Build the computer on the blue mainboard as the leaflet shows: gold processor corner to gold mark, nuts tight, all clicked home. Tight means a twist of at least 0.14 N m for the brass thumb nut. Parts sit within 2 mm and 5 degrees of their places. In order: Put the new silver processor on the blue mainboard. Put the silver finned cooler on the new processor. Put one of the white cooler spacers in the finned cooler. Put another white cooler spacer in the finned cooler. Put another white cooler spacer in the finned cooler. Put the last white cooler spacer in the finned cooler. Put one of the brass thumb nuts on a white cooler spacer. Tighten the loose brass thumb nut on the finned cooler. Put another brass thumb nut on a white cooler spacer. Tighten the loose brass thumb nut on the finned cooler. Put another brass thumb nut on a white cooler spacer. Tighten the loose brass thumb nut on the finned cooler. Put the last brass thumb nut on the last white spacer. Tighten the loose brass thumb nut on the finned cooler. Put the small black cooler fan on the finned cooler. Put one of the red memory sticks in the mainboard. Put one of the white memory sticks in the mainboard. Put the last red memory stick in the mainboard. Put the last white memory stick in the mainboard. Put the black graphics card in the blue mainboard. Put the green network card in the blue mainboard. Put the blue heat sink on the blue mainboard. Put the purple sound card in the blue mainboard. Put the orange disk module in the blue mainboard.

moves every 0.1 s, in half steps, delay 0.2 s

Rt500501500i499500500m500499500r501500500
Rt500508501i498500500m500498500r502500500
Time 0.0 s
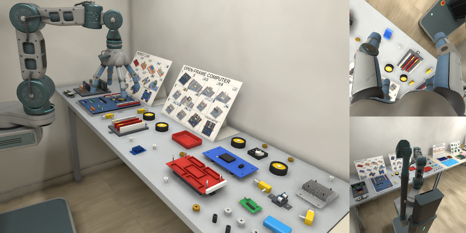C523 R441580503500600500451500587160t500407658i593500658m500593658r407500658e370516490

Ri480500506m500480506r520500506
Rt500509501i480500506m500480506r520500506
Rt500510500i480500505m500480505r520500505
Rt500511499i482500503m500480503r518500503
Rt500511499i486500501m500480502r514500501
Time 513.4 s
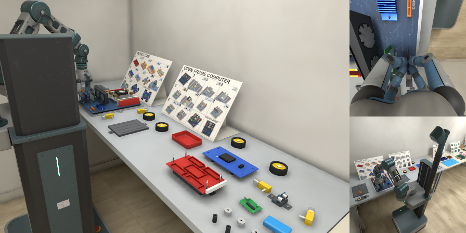C523 R370627610501600499401501513007t500488656i514500656m500514656r488500656e339514565

R500508500
R500506500
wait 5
R500504500500500500500t500515491i477500486m500477486r522500486
R500502500t500501500i501500500m500501500r501500500
Rt500498500i502500500m500502500r498500500
R500500500t500496500i504500500m500504500r496500500
R500490500t500492500i506500500m500506500r493500500
R500476500t500491500i507500500m500508500r492500500
R500452500i506500501m500507501r493500501
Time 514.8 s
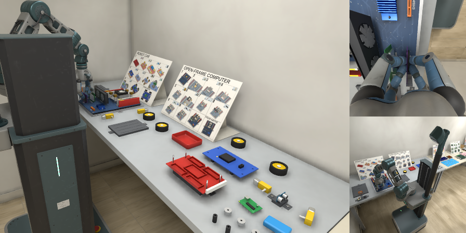C523 R370626610500600499401501513014t500484657i518500657m500518656r484500657e338514565

R499436504t500497501i502500501m500502501r497500501
R494440515t500500501i499500501m500499501
R486456530
R476480556i499500500
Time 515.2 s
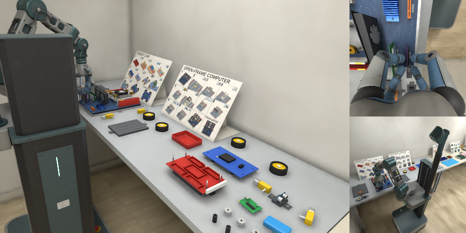C523 R370615610501600500401501513029t500477657i524500657m500524657r477500657e335510561

R465502578
R456516598
R452522609
R450522613502500502500
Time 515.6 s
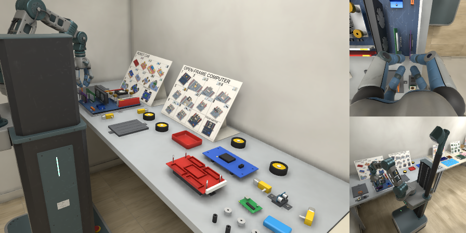C523 R364612624501600499401501513026t500477658i523500658m500523658r478500658e335513570

R448522613
R452522609
R455520602504502499500e492558568
R464516582
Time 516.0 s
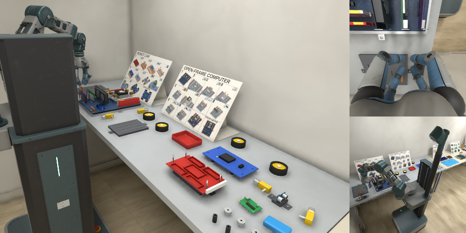C523 R353617648500600499401500513026t500477658i523500658m500522658r478500658e334523588

R473512561
R486508539502500502500
R493504521
R495502509
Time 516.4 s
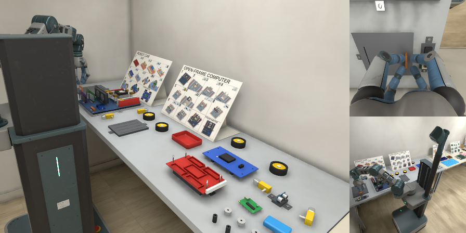C523 R346620663501600499401501514026t500478658i523500658m500522658r478500658e333531596

hold
hold
hold
hold
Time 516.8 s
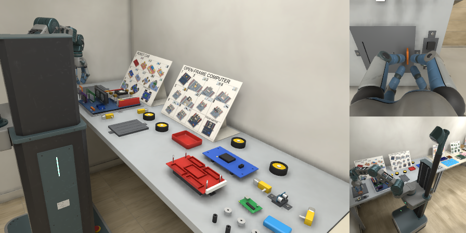C523 R345620666500600500401500514026t500478658i523500658m500522658r478500658e334533598

R500510500t500498500i502500500m500502500r498500500
R500522500
R502536500
R502544500
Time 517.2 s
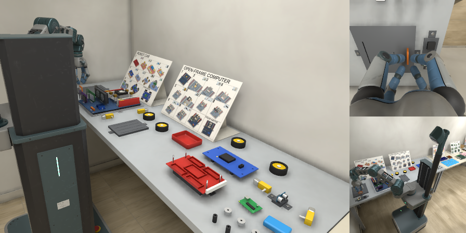C523 R345621666500600500401500514026t500477658i523500658m500523658r477500658e334533598

R500536500
R500522500
hold
R500502500
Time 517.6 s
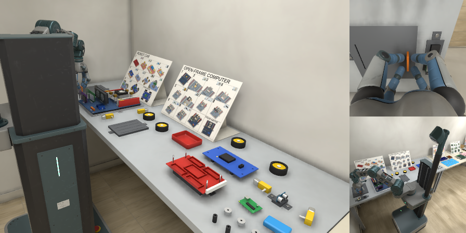C523 R345630666500600500401500514030t500476658i524500658m500524658r476500658e334537600

hold
hold
Rt500506500i495500500m500495500r505500500
hold
Rt500506500i495500500m500495500r505500500
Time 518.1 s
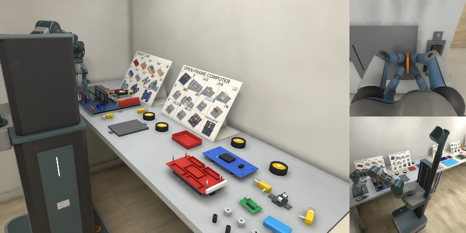C523 R345630666500600500401500514028t500476658i524500658m500524658r476500658e334537600

Rt500506500i494500500m500494500r506500500
Rt500506500i495500500m500495500r505500500
Rt500506500i495500500m500495500r505500500
Rt500501500i499500500m500494500r506500500
